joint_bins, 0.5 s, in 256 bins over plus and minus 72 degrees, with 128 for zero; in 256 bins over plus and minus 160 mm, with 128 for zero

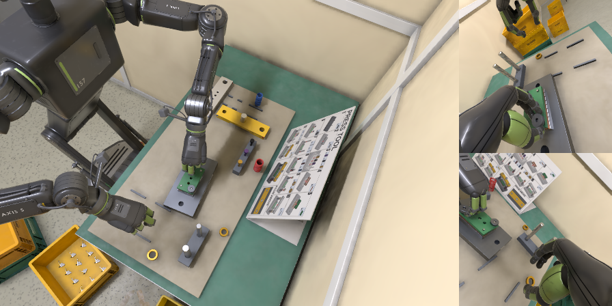R joints 107 77 -112 125 67 -54 41, 441 -286 164, -1 0 -100, 97 25 -1, 37, tips 15 20 125, 24 73 126, 6 72 125, -10 40 66, -21 39 60. L joints 86 24 -102 97 79 -41 9, 463 -43 86, 0 1 -100, -37 93 1, 17, tips 14 -31 124, 24 -63 125, 6 -62 125, -10 -43 56, -22 -42 51. Torso joints 467. Base. Camera 719 -380 972, -16 44 -88, 89 46 7

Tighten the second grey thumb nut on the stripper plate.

128 128 128 128 128 128 128 98 128 128 128 128 128 128 128 128 128 128 128 128 128 128 128 117 121 145 100 177 100 29 6 128 128 128 128 128 128 128 128 128 128 128 128 128 128 128 128 128 128 128
